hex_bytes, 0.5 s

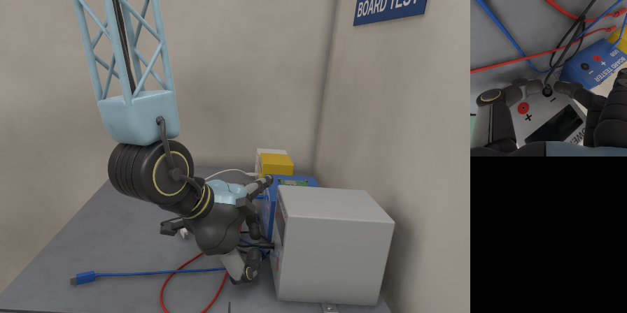R 64 336 569, 58 65 49, -1 -60 80, 17, tips 0 -21 157, 30 122 160, 0 19 160, -30 125 157. Camera 378, 2 29 96, 100 -7 0

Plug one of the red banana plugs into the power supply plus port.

81A7FE770800800800E5880080C7FE800800800800800800800800800
